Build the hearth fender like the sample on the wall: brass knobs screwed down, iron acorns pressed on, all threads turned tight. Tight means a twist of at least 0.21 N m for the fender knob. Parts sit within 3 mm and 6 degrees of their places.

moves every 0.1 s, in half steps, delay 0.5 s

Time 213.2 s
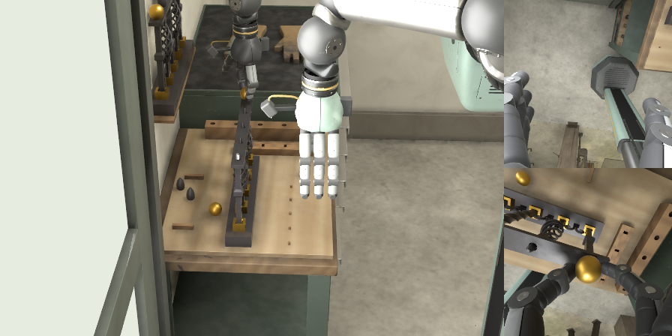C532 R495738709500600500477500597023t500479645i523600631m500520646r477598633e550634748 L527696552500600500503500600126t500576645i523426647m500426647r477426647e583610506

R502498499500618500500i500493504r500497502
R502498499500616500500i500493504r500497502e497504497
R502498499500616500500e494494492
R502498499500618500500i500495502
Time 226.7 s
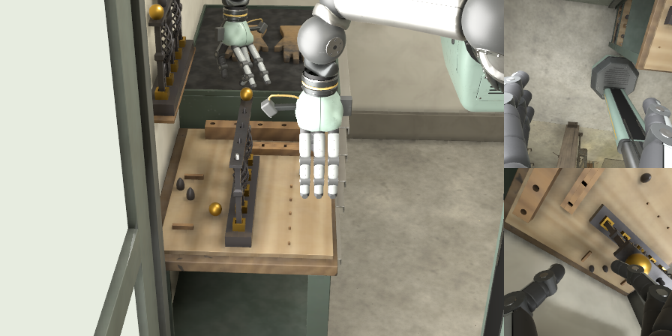C532 R487736725495599487569494428054t500463644i523602629m500535647r477602629e557636755 L527696552500600500503500600126t500576645i523426647m500426647r477426647e583611506

R472552482504432518500e472532475
R471552473505438515500e467536469
R470552467506442515500e463532460
R473548459508448514500e465538461
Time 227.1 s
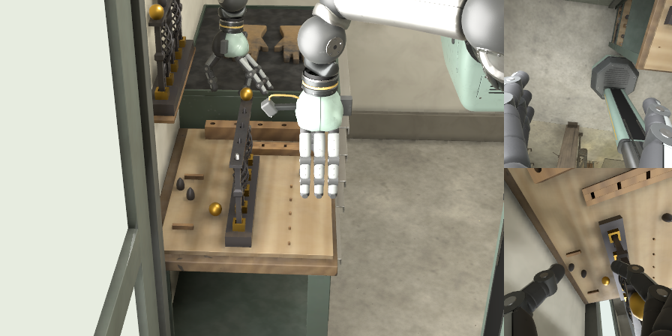C532 R482747725493598484598504482054t500463644i523602629m500535647r477602629e554643754 L527696552500600500503500600126t500576645i523426647m500426647r477426647e583610506

R477544451508452514500
R481544443507454512500
R484544433509454511500
R488542422511454510500e462532438
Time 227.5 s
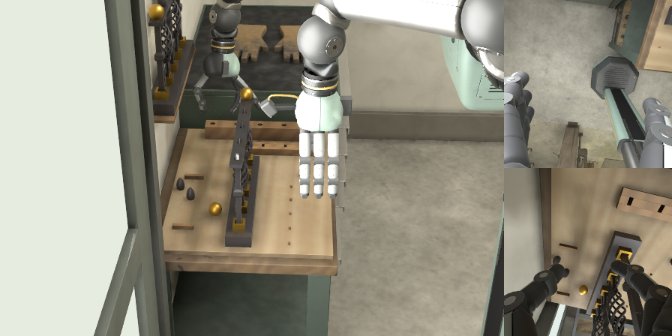C532 R475759720490598483594515530054t500463644i523602629m500535647r477602629e547650748 L527696552500600500503500600126t500576645i523426647m500426647r477426647e583611506

R489542409513456510500e464538428
R493542405512458508500
R498538405512460503500
R501534403511460500500
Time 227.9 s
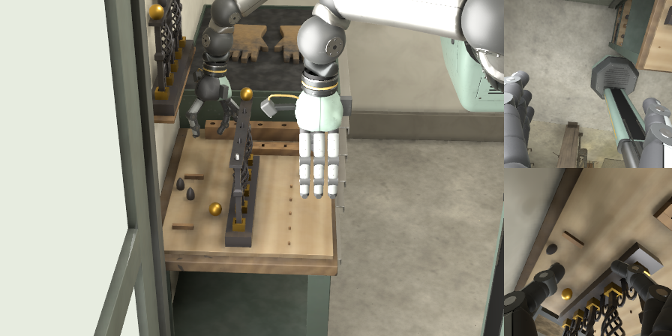C532 R471768710488598485579519558054t500463644i523602629m500535647r477602629e542655741 L527696552500600500503500600126t500576645i523426647m500426647r477426647e583611506

R505528402508458499500e481536406
R515522410507450495500e487534410
R526514419504442494500e489524420
R534500444499444492500e497506453
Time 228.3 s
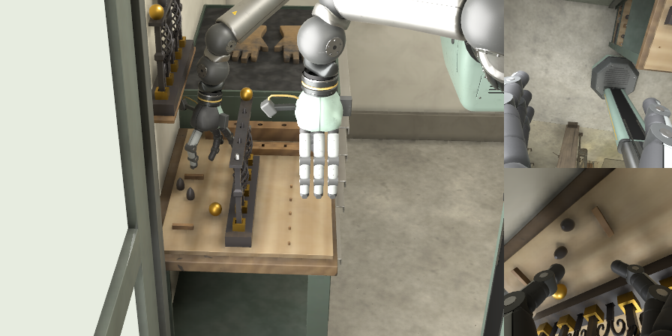C532 R468777690487599489554516583054t500463644i523602629m500535647r477602629e535661726 L527696552500600500503500600126t500576645i523426647m500426647r477426647e583610506

R541492469495452493500e498494490
R529490492494472496500
R512494501497490499500
R503498503
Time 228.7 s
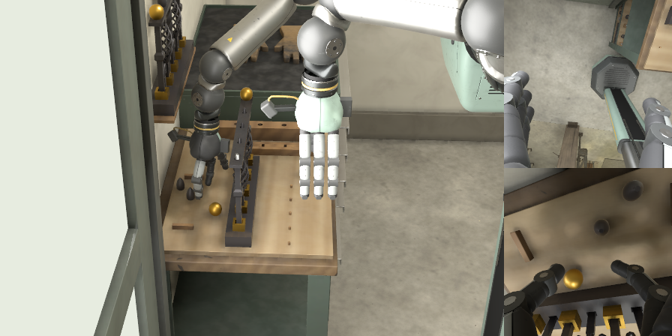C532 R470784667495600492517509598054t500463644i523602629m500535647r477602629e530668703 L527696551500600500503500600126t500576645i523426647m500426647r477426647e583611506

hold
R502500499t500501501m500498500
R504512498t500500501m500499500
R504524498499502498500t500508499i500498502m500487498r500498502
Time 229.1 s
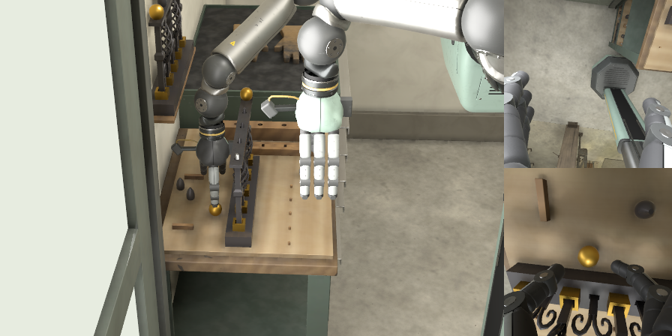C532 R476782663500599488494512599054t500463644i523602629m500535647r477602629e530666703 L527696552500600500503500600126t500576645i523426647m500426647r477426647e583611506

R502530499t500501500i500501500m500499500r500501500
R502528499t500504499i500501500m500495499
R504522500t500500501m500503501
R503512503
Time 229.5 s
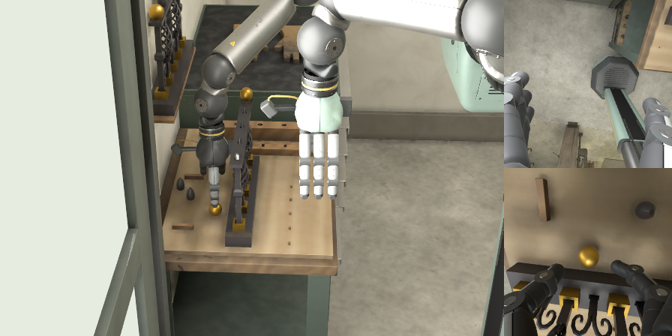C532 R476784662501599488494512599053t500463645i523602629m500534647r477602629e530667702 L527696551500600500503500600126t500576645i523426647m500426647r477426647e583611506

hold
R503500501
Rm500501500
hold
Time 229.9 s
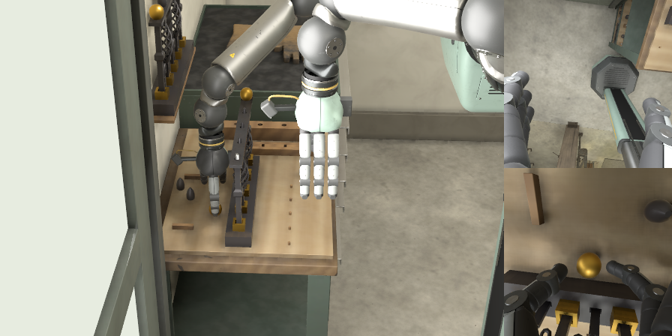C532 R476789662501599488495512599044t500467645i523603629m500529646r477602629e530671699 L527696552500600500503500600126t500576645i523426647m500426647r477426647e583611506

hold
hold
R503498503
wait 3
R504498505498500501500t500505500m500496500
Rt500506500m500495500
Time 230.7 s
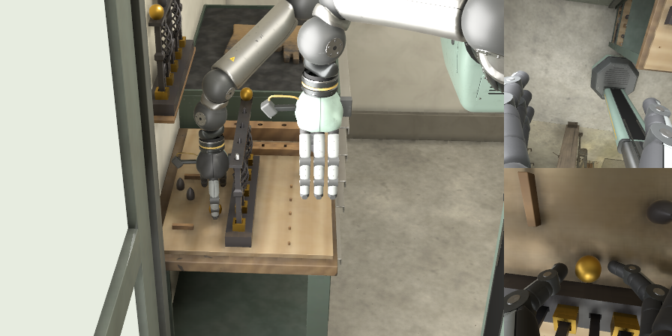C532 R476791662501599488495512599047t500467646i523603629m500531647r477601630e530673698 L527696552500600500503500600126t500576645i523426647m500426647r477426647e583611506

R502498504499498503500t500506500m500495500
Rt500506499m500495500
R503498503500500500500t500507499m500495500
Rm500495500
Rt500505500m500495500
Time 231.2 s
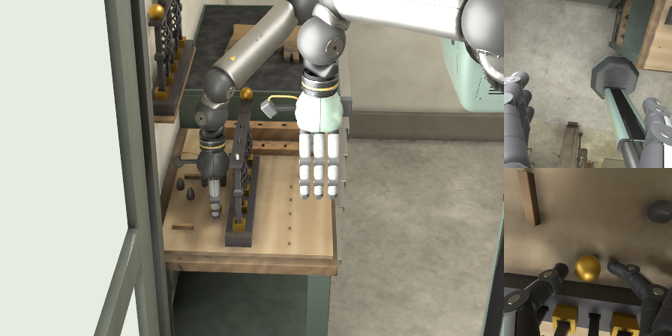C532 R476791662501599488495513599043t500468646i523603629m500530647r477601630e531673699 L527696552500600500503500600126t500576645i523426647m500426647r477426647e583611506

Rt500499500m500495500
Rt500504499i500499501m500493498r500501499
Rt500512496i500495504m500482493r500498501
Rt500521492i500494505m500472487r500495504
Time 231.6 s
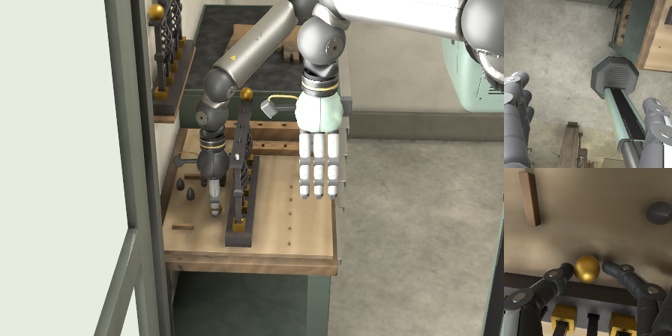C532 R476791662500599487494513599029t500476645i523603629m500523647r477601630e530673699 L527696552500600500503500600126t500576645i523426647m500426647r477426647e583611506

R503494501t500522491i500494505m500471486r500493505
R501476502t500522491i500494505m500470486r500495504
R493454503502500504500i500494505r500497502
R474448500507498510500t500521492i500493505r500499501
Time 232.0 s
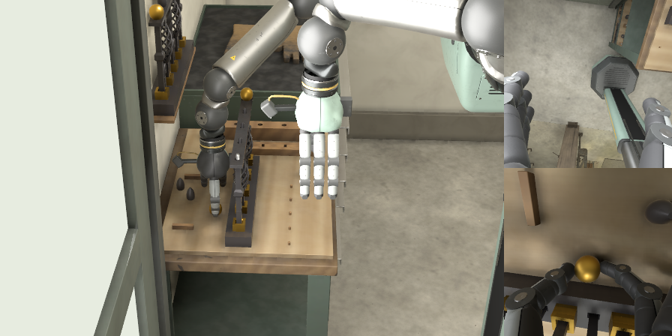C532 R476791662501599487494513599027t500476645i523602629m500520647r477601631e530673699 L527696552500600500503500600126t500576645i523426647m500426647r477426647e583611506

R457454492512492517500i500494504
R459458476515478520500r500498501e498488460
R468456462515466520500i500496502r500499501
R489446450516460511500i500496502r500498501
